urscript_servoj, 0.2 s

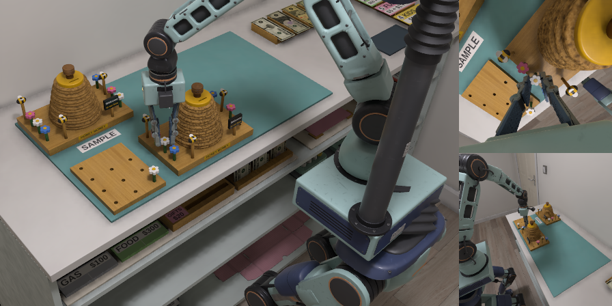R joints -27 31 6 103 -4 46 65, 450 255 82, 1 0 -100, -51 -86 0, 22. Torso joints 313. Base. Camera -430 917 1021, 52 -53 -67, -68 -73 5
servoj([-0.4713, 0.5401, 0.0965, 1.7972, -0.0737, 0.8027, 1.1364])
rq_move(214)
set_torso([0.313])
set_base([0.000, 0.000, 0.0000])

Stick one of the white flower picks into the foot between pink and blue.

rq_move(193)
set_base([0.000, 0.000, -0.0003])
